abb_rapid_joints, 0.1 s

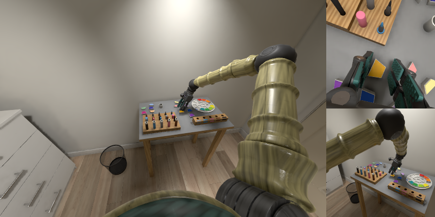R joints 131 51 12 86 -27 -50 91, 759 -525 63, 7 37 -93, 98 -21 -1, 44. Torso joints 606. Camera 128 -38 666, 71 -34 -62, -43 -90 0
MoveAbsJ [131.5,50.9,12.0,86.4,-27.4,-50.1,90.7], vmax, fine, tool0;
g_MoveTo 43.9;
Set_torso [605.7];

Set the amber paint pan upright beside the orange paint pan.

MoveAbsJ [133.4,50.3,9.3,88.3,-26.1,-45.6,97.1], vmax, fine, tool0;
